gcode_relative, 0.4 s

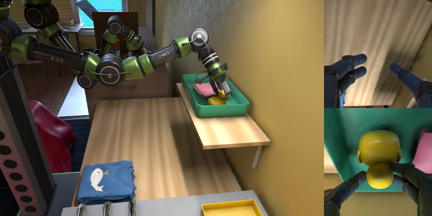R 879 -276 371, 45 8 -89, -17 99 0, 35, tips 0 -25 145, 12 27 146, -12 27 146. L 561 135 357, 21 0 -98, 96 18 20, 36, tips 0 27 146, 12 -26 147, -12 -26 147. Base. Camera 525 -1026 776, 12 85 -51, 99 -13 2

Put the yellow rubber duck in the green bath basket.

T1 G91 G1 X-0.1 Y-0.3 Z-2.6 A0.0 B0.0 C0.0 S19.9
